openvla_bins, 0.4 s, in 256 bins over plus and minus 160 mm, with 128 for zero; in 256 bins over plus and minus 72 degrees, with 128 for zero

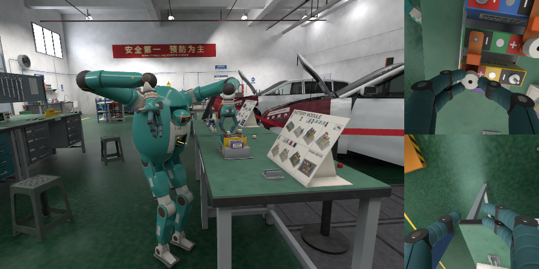R -196 -4 937, 16 98 -11, 13 9 99, 31, tips 0 -25 146, 12 24 147, -12 24 147. L 152 -23 1278, 1 98 20, 99 -4 15, 17, tips 0 18 145, 12 -17 146, -12 -17 146. Base. Camera 378, -3 -98 -19

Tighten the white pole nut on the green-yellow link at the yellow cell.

128 128 128 128 128 128 63 128 128 128 128 128 128 128 128 128 127 128 126 129 217 146 4 128 127 128 128 130 128 128 130 127 128 128 128
